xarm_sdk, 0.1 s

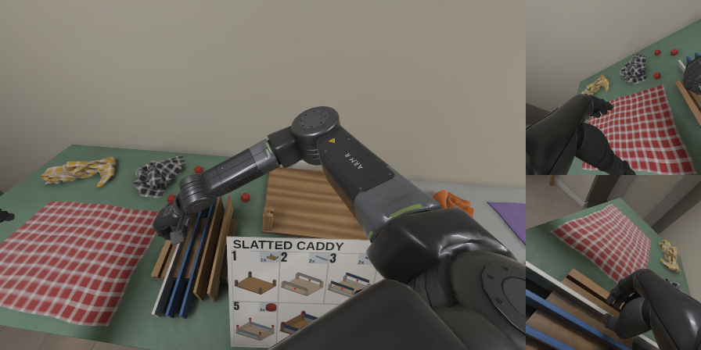R 432 84 82, 0 0 -100, 47 88 0, 15, tips 15 31 124, 21 62 125, 4 62 126, -13 63 122, -27 65 109. L 401 339 313, 0 0 -100, -98 17 0, 96, tips 15 12 123, 21 -106 124, 4 -106 125, -13 -107 122, -28 -104 102. Base. Head -25 45. Camera 65 -32 628, 64 -30 -71, -42 -91 0
right.set_servo_cartesian([432.2, 83.6, 82.0, -180.0, 0.1, 152.0])
right.set_gripper_position(135)
right.move_thumb(15.0, 31.4, 124.2)
right.move_index(21.0, 61.5, 125.5)
right.move_middle(4.2, 61.9, 125.6)
right.move_ring(-12.6, 62.7, 121.9)
right.move_little(-27.4, 64.7, 109.2)
left.set_servo_cartesian([400.8, 339.0, 313.1, -179.8, 0.1, -100.1])
left.set_gripper_position(850)
left.move_thumb(15.1, 12.0, 123.1)
left.move_index(21.1, -105.7, 124.2)
left.move_middle(4.0, -106.2, 125.3)
left.move_ring(-12.5, -106.9, 121.6)
left.move_little(-28.1, -104.4, 102.2)
base.move(0.0, 0.0, 0.0)
head.move(-25.1, 44.9)

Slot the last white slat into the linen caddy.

right.set_servo_cartesian([432.2, 84.0, 75.9, -180.0, 0.1, 152.1])
right.set_gripper_position(139)
right.move_thumb(15.0, 30.6, 124.7)
right.move_index(21.0, 61.6, 125.4)
right.move_ring(-12.6, 62.9, 121.9)
right.move_little(-27.3, 64.7, 109.2)
left.set_servo_cartesian([400.7, 339.1, 313.2, -179.8, 0.2, -100.0])
